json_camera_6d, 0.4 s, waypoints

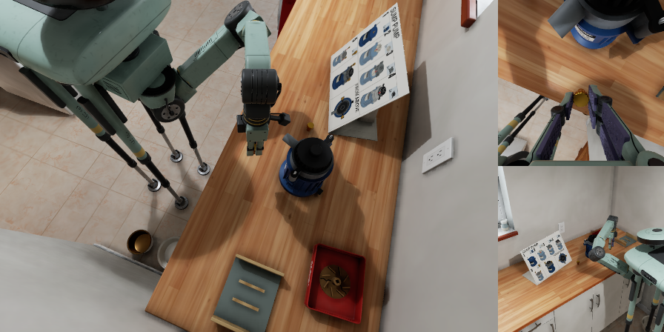R 15 -60 707, -2 41 91, 8 91 -41, 25. Base. Camera 798, 2 -41 -91
{"arm": {"position": [0.015, -0.060, 0.707], "rotation": [0.996, -0.066, 0.053, 0.082, 0.910, -0.407], "gripper": 0.025}, "base": [0.000, 0.000, 0.000]}

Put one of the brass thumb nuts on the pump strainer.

{"arm": {"position": [0.048, -0.062, 0.638], "rotation": [0.779, -0.565, 0.273, 0.627, 0.716, -0.307], "gripper": 0.021}, "base": [0.000, 0.000, 0.000]}
